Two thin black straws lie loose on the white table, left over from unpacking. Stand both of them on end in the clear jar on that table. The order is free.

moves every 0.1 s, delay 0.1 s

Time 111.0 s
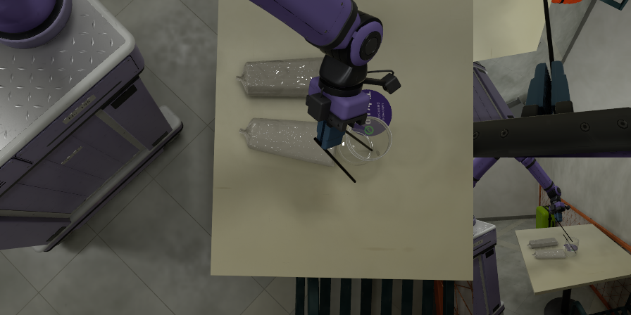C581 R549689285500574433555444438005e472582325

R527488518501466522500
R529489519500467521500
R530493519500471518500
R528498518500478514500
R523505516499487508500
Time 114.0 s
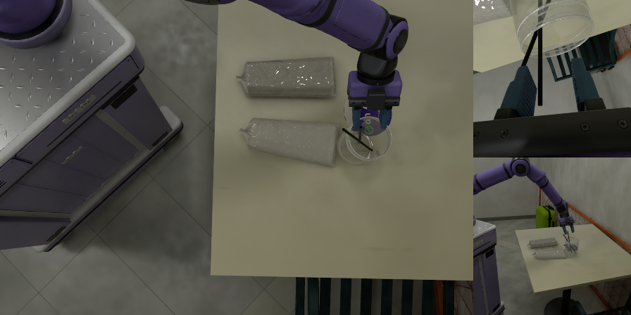C581 R576721301511577437599483497044e495612325

R496478515500500500509
R495474524
R493473534500500500534e493482513
R492477539
R492483540500500500520
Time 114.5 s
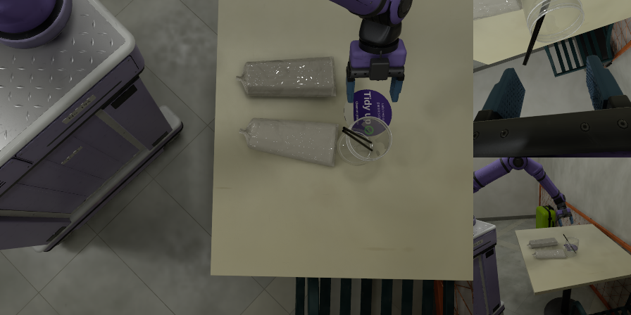C581 R574709314511577437599483497084e492603330

R492488536
R493491530
R495494519
R497497512
hold
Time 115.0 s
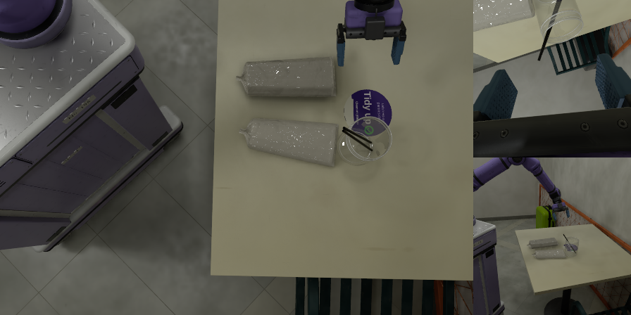C581 R571704329511577437599483497094e490598338

hold
hold
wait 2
R499498501
hold
R498499500
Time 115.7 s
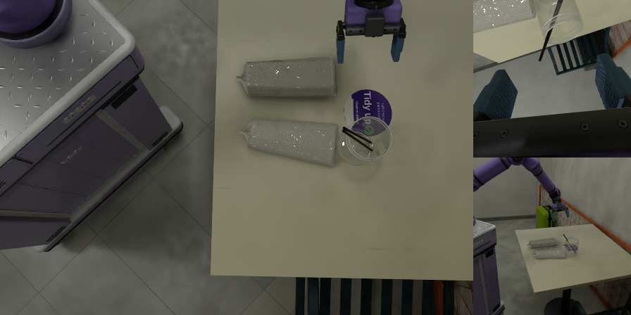C581 R571704330511577437599483497094e490598338

hold
hold
R499498500
hold
hold
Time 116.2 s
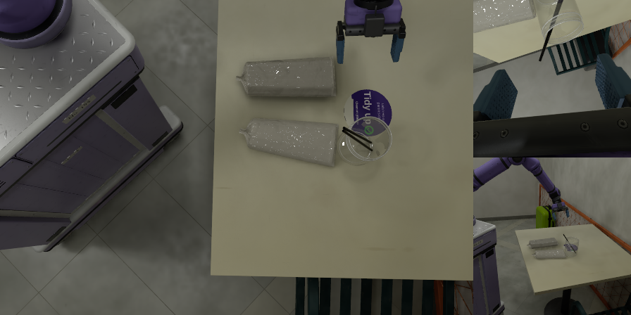C581 R571704330511577437599483497094e490598338

hold
hold
hold
hold
hold
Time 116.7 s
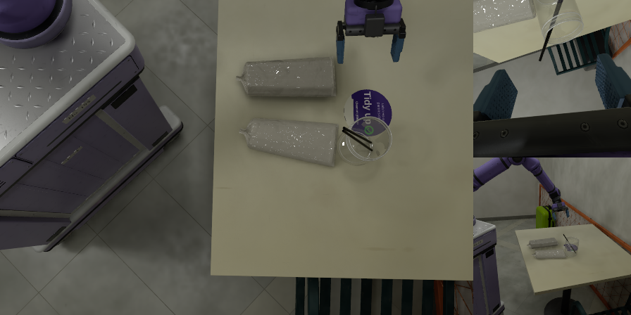C581 R571704330511577437599483497094e490598338

done
